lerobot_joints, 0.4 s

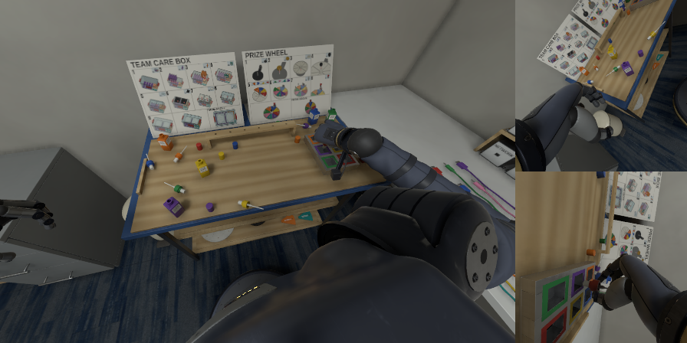R joints -47 51 44 136 27 -58 -15, 380 -513 95, 26 -68 -68, 93 36 0, 10, tips 15 29 124, 15 63 125, 6 45 63, -10 43 56, -22 41 51. L joints 64 81 -49 121 104 -69 -16, 430 280 194, 0 0 -100, -58 82 0, 50, tips 15 -14 124, 24 -79 125, 6 -80 125, -10 -40 66, -21 -39 60. Torso joints 627. Base. Head -32 53. Camera 113 -40 530, 51 -33 -79, -54 -84 0
{"right_j1.pos": -46.8, "right_j2.pos": 51.1, "right_j3.pos": 44.3, "right_j4.pos": 136.5, "right_j5.pos": 27.4, "right_j6.pos": -58.3, "right_j7.pos": -14.7, "right_grip.pos": 11, "right_thumb_x.pos": 15.1, "right_thumb_y.pos": 28.8, "right_thumb_z.pos": 123.9, "right_index_x.pos": 15.5, "right_index_y.pos": 63.3, "right_index_z.pos": 125.3, "right_middle_x.pos": 6.5, "right_middle_y.pos": 44.7, "right_middle_z.pos": 62.9, "right_ring_x.pos": -9.9, "right_ring_y.pos": 43.1, "right_ring_z.pos": 55.7, "right_little_x.pos": -21.7, "right_little_y.pos": 41.4, "right_little_z.pos": 50.9, "left_j1.pos": 63.6, "left_j2.pos": 80.7, "left_j3.pos": -49.1, "left_j4.pos": 121.0, "left_j5.pos": 103.8, "left_j6.pos": -68.8, "left_j7.pos": -16.0, "left_grip.pos": 52, "left_thumb_x.pos": 15.0, "left_thumb_y.pos": -14.3, "left_thumb_z.pos": 124.2, "left_index_x.pos": 23.5, "left_index_y.pos": -78.9, "left_index_z.pos": 125.3, "left_middle_x.pos": 5.8, "left_middle_y.pos": -79.7, "left_middle_z.pos": 125.2, "left_ring_x.pos": -10.0, "left_ring_y.pos": -40.2, "left_ring_z.pos": 66.3, "left_little_x.pos": -21.5, "left_little_y.pos": -39.1, "left_little_z.pos": 59.9, "t1.pos": 626.8, "forward.pos": 0.0, "left.pos": 0.0, "turn_left.pos": 0.0, "pan.pos": -32.4, "tilt.pos": 52.6}

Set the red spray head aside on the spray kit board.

{"right_j1.pos": -46.6, "right_j2.pos": 53.2, "right_j3.pos": 46.4, "right_j4.pos": 136.5, "right_j5.pos": 32.8, "right_j6.pos": -60.7, "right_j7.pos": -14.4, "right_grip.pos": 0, "right_thumb_x.pos": 16.8, "right_thumb_y.pos": 42.7, "right_thumb_z.pos": 119.9, "right_index_x.pos": 17.4, "right_index_y.pos": 50.1, "right_index_z.pos": 121.1, "right_middle_x.pos": 6.5, "right_middle_y.pos": 44.7, "right_middle_z.pos": 62.8, "right_ring_x.pos": -10.0, "right_ring_y.pos": 43.3, "right_ring_z.pos": 55.4, "right_little_x.pos": -21.3, "right_little_y.pos": 41.4, "right_little_z.pos": 50.9, "left_j1.pos": 63.6, "left_j2.pos": 80.7, "left_j3.pos": -49.2, "left_j4.pos": 121.0, "left_j5.pos": 103.7, "left_j6.pos": -68.8, "left_j7.pos": -16.0, "left_grip.pos": 52, "left_thumb_x.pos": 15.2, "left_thumb_y.pos": -14.7, "left_thumb_z.pos": 124.3, "left_index_x.pos": 23.5, "left_index_y.pos": -79.1, "left_index_z.pos": 125.3, "left_middle_x.pos": 5.8, "left_middle_y.pos": -79.8, "left_middle_z.pos": 125.2, "left_ring_x.pos": -10.1, "left_ring_y.pos": -40.3, "left_ring_z.pos": 66.5, "left_little_x.pos": -21.3, "left_little_y.pos": -39.1, "left_little_z.pos": 60.0, "t1.pos": 626.9, "forward.pos": 0.0, "left.pos": 0.0, "turn_left.pos": 0.0, "pan.pos": -32.4, "tilt.pos": 52.6}
